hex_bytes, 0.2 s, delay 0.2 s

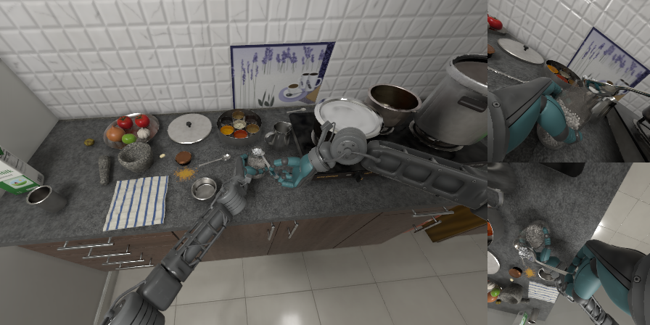R 71 467 330, -97 20 14, 18 97 -14, 0, tips 19 40 106, 19 52 108, 7 45 63, -10 43 55. L 57 597 461, 77 38 52, 56 0 -83, 65, tips 16 -7 125, 20 -87 127, 4 -87 125, -13 -88 122. Base. Camera 656, 0 79 61, 100 0 0

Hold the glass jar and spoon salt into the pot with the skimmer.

7F089380E89A82E6C0FFF8008008008008008008008008008008008008008008008008008007A1800800800800800800800800800800800800800800800
